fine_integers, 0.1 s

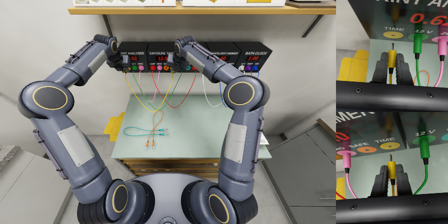R 690 -33 375, 56 17 -81, 0 -98 -21, 12. L 691 260 376, 57 0 -83, 0 -100 0, 12. Base. Head 0 50. Camera 51 1 739, 64 0 -77, 0 -100 0
69018,-3313,37533,-28134,953,-8648,1215,69148,25976,37640,29993,-23,9286,1214,0,0,0,0,8711

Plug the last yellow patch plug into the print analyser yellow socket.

70151,-3269,37584,-28127,957,-8659,0,70354,26057,37627,29993,-15,9296,0,5,-15,0,2,8708
